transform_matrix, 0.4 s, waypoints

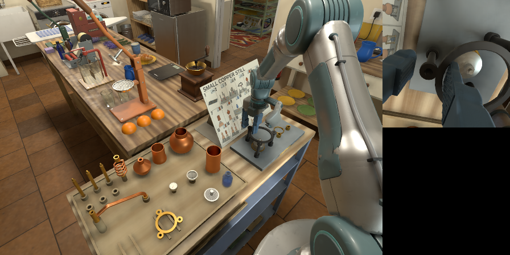R 432 -468 99, -5 1 -100, -99 13 5, 38. Base. Camera 148 234 738, 52 -55 -66, -74 -67 -3
matrix: -0.131 -0.990 -0.053 0.432 -0.991 0.131 0.006 -0.468 0.001 0.053 -0.999 0.099; gripper: 0.038
base: 0.000 0.000 0.000

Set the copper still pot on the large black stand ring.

matrix: -0.166 -0.985 -0.052 0.428 -0.986 0.165 0.009 -0.451 0.000 0.053 -0.999 0.140
